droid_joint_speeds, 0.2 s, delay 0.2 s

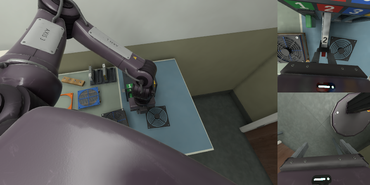R joints -56 -10 44 119 -58 -53 17, 64 -368 769, 0 0 -100, 0 100 0, 110. L joints 90 37 -122 118 -61 -15 26, 342 142 874, 0 1 -100, 63 -78 -1, 23. Torso joints 808. Base. Head 29 60. Camera 112 31 1502, 44 24 -87, 48 -88 0

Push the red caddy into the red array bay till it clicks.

[0.00, 0.00, 0.01, 0.01, -0.02, 0.00, 0.02, 0.00, 0.15, 0.14, -0.07, -0.31, 0.05, 0.29, -0.42, 0.85, -0.003, 0.000, 0.000, 0.00, 0.00, 0.00]
